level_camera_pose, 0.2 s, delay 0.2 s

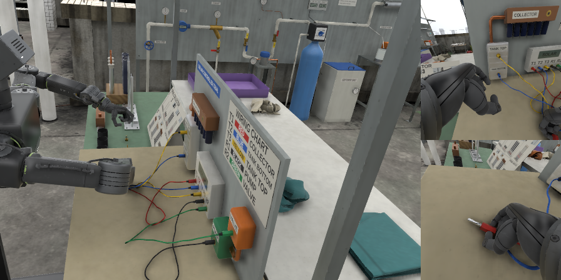R -309 880 1219, -46 89 8, 38 11 92, 3, tips 15 27 90, 15 48 91, 6 36 59, -8 34 53, -17 33 48. L -306 687 1397, 42 75 -51, -88 20 -43, 15, tips 14 -20 90, 14 -59 92, 6 -36 62, -8 -34 55, -18 -33 50. Base. Camera 879, 4 46 89, 100 -10 0
R423720555454589508538511592003t500500500i500500500m500500500r500500500l500500500 L424672599542575449412520457015t500500500i500500500m500500500r500500500l500500500 B500500500

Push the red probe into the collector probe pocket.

R417714546453588510549516586000t501507498i502492497m500500497r500500497l500500497 Lt499500500
